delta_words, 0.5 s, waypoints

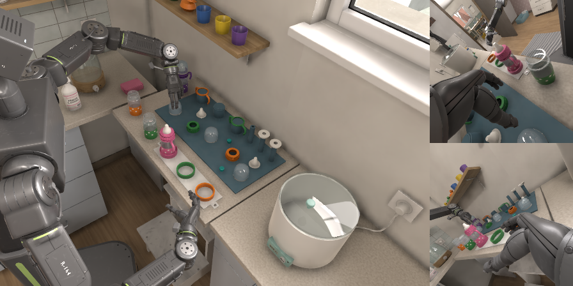R -70 937 632, -60 14 79, 79 0 61, 76, tips 13 -5 104, 18 84 106, 3 84 106, -10 84 102, -23 82 89. L -137 898 1112, 0 100 -1, -32 0 95, 70, tips 13 2 105, 20 -80 105, 5 -81 106, -8 -34 55, -18 -33 50. Base. Camera 1028, 4 72 69, 100 -5 0

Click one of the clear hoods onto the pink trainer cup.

R near 3 tipaway 0 open 1t500499500i500500500m500500500r500500500l500501500 L right 3 down 48 away 75 tipaway 1 ccw 24 open 1t500500500i500500500m499500500r500500499l500500500 B500500500
